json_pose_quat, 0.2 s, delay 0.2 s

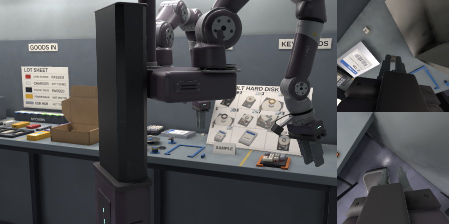R 339 -286 948, 30 -10 -95, -3 -99 10, 28. L 400 421 924, 6 4 -100, -16 -99 -5, 17. Base. Camera -491 -983 1245, 45 88 -15, 89 -46 0
{"right": {"position": [0.339, -0.286, 0.948], "rotation": [0.050, 0.987, -0.007, 0.151], "gripper": 0.028}, "left": {"position": [0.400, 0.421, 0.924], "rotation": [0.021, -0.996, 0.081, -0.028], "gripper": 0.017}, "base": [0.000, 0.000, 0.000]}

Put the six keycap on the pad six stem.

{"right": {"rotation": [0.049, 0.987, -0.007, 0.152]}, "left": {"position": [0.370, 0.351, 0.958], "rotation": [0.078, -0.985, 0.083, -0.129], "gripper": 0.012}}
